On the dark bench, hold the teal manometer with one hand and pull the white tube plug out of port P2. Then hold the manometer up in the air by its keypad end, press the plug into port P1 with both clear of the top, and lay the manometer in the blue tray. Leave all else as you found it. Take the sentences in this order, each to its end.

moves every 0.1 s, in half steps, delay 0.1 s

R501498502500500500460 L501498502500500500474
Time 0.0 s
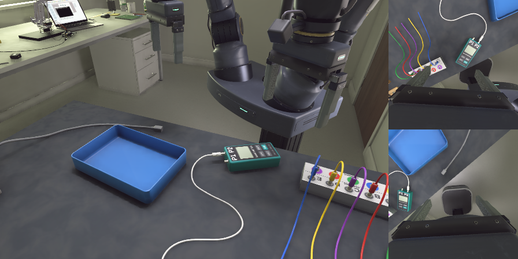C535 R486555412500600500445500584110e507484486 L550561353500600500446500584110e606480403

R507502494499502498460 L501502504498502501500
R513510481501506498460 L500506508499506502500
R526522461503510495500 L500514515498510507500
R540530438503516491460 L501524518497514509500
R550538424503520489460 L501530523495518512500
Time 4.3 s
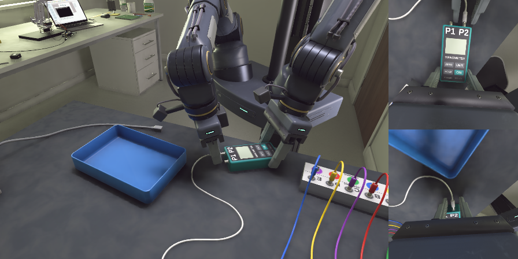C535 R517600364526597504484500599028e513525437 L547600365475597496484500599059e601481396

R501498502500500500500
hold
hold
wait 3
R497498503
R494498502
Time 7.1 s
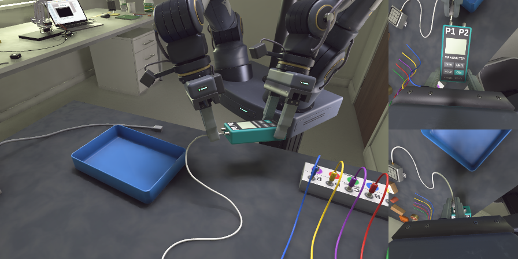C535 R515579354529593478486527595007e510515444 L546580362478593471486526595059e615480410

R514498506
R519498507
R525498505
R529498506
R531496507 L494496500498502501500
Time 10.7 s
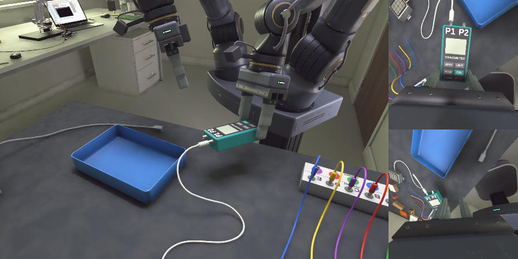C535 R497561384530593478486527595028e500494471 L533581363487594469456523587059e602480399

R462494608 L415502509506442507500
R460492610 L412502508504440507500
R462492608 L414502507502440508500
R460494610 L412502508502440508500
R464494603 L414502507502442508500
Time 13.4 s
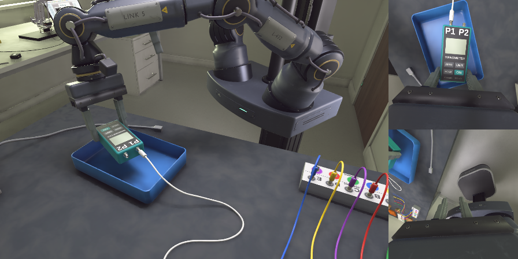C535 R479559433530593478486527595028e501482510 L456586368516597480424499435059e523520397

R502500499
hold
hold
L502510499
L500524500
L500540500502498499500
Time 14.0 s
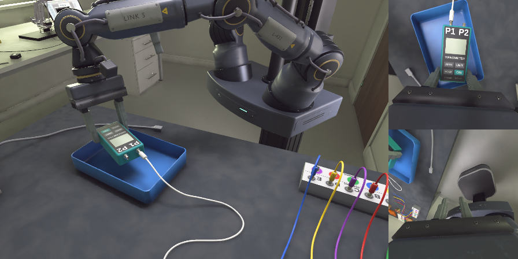C535 R479559433530593478486527595028e501482509 L456589368516597480424499435059e522520397

L500548500
L499544498
L500532500
L502516501
L502506501
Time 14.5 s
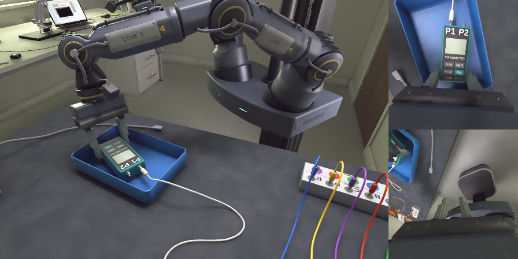C535 R479559433530593478486527595028e501482509 L455599367517597481424500435059e520524396

hold
hold
L502500501500500500510
L502500501500500500509
hold
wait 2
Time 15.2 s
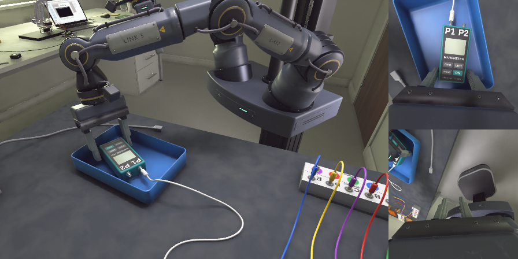C535 R479559433530593478486527595028e501482509 L455599367517597481424500435068e520525396

hold
L501492502
L499482502
L497464505
L496444507
L497426509
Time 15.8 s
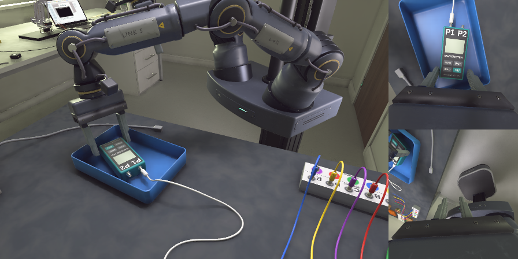C535 R479559433530593478486527595028e501482509 L455594368517597481424500435068e520524397

L496410507
L498410507
L499416504
L501436504
L501466502
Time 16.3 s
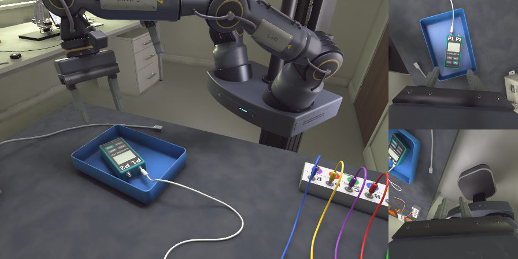C535 R479559433530593478486527595028e501482509 L453573370517597481424500435068e520522400

L502486501
L504496501
hold
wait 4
L502500501
hold
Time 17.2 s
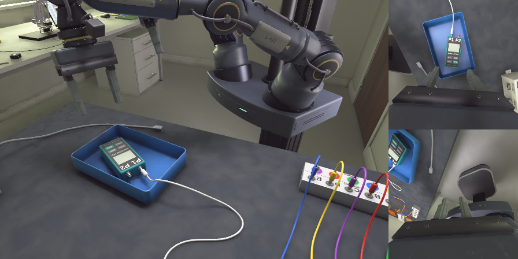C535 R479559433530593478486527595028e501482509 L453570370517597481424500435068e519524401

hold
hold
hold
hold
hold
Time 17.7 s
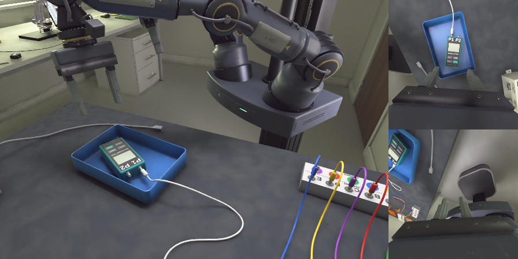C535 R479559433530593478486527595028e501482509 L453570370517597481424500435068e518524401

hold
hold
hold
hold
hold
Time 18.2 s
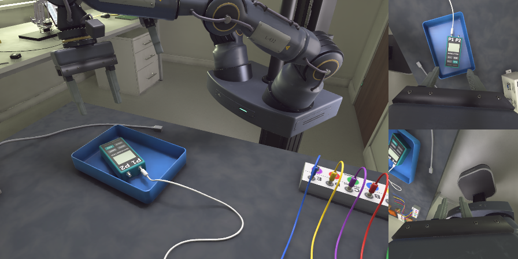C535 R479559433530593478486527595028e501482509 L453570370517597481424500435068e518524401

done
